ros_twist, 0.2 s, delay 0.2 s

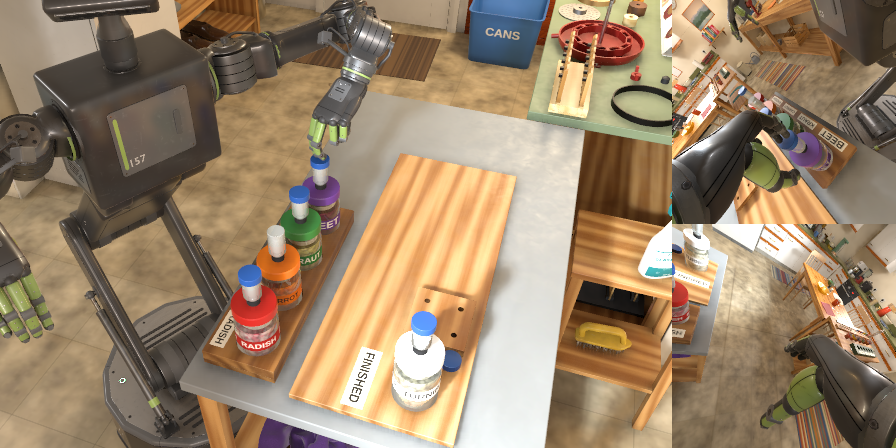R 359 -351 281, 0 0 -100, 100 0 0, 96, tips 15 -12 123, 21 106 124, 4 106 125, -13 107 122, -28 104 102. L 295 276 225, 1 -1 -100, -17 99 -1, 51, tips 15 -14 124, 24 -81 127, 7 -81 127, -10 -40 66, -21 -39 60. Base. Camera 1112 -414 991, -56 48 -68, 65 76 0

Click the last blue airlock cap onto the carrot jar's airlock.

right_twist: {linear: {x: -0.002, y: -0.002, z: 0.000}, angular: {x: 0.00, y: 0.00, z: 0.00}}
right_gripper: {position: 0.096}
right_thumb: {thumb_x: 0.000, thumb_y: 0.000, thumb_z: 0.000}
right_index: {index_x: 0.000, index_y: 0.000, index_z: 0.000}
right_middle: {middle_x: 0.000, middle_y: 0.000, middle_z: 0.000}
right_ring: {ring_x: 0.000, ring_y: 0.000, ring_z: 0.000}
right_little: {little_x: 0.000, little_y: 0.000, little_z: 0.000}
left_twist: {linear: {x: 0.100, y: -0.018, z: 0.001}, angular: {x: -0.01, y: -0.01, z: 0.40}}
left_gripper: {position: 0.049}
left_thumb: {thumb_x: 0.000, thumb_y: 0.000, thumb_z: 0.000}
left_index: {index_x: 0.000, index_y: 0.005, index_z: -0.002}
left_middle: {middle_x: 0.000, middle_y: 0.005, middle_z: -0.005}
left_ring: {ring_x: 0.000, ring_y: 0.000, ring_z: 0.000}
left_little: {little_x: 0.000, little_y: 0.000, little_z: 0.000}
cmd_vel: {linear: {x: 0.000, y: 0.000}, angular: {z: 0.00}}
